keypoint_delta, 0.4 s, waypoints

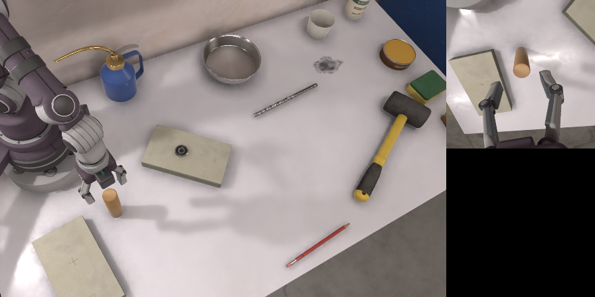R -135 650 254, 0 100 0, 79 0 61, 51. Camera 790, 10 88 47, 99 -11 0

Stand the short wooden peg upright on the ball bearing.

R501549503528500522471500478
